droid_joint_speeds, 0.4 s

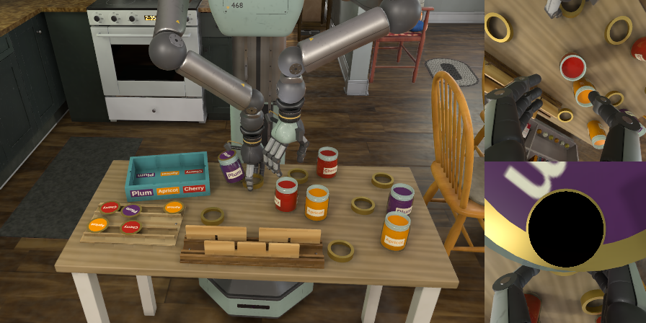R joints 71 1 -129 97 -52 -22 12, 304 2 822, -3 1 -100, -99 14 3, 66, tips 0 -43 145, 23 34 147, 0 41 147, -23 34 147. L joints 87 27 -112 107 -69 -9 117, 449 111 985, -1 0 -100, -61 79 1, 75, tips 0 47 145, 23 -46 147, 0 -46 147, -23 -45 147. Torso joints 913. Base. Camera 1536 79 1703, -83 -8 -55, -8 100 -2

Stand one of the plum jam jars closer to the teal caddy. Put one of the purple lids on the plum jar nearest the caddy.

[0.07, 0.05, 0.11, 0.16, -0.14, -0.01, 0.09, 0.60, 0.000, 0.036, -0.016, 0.000, -0.026, -0.008, 0.000, -0.028, -0.008, 0.000, -0.027, -0.007, 0.00, 0.00, 0.00, 0.00, 0.00, 0.00, 0.00, 0.41, 0.000, 0.000, 0.000, 0.000, 0.000, 0.000, 0.000, 0.000, 0.000, 0.000, 0.000, 0.000, 0.000, 0.000, 0.000, 0.000]
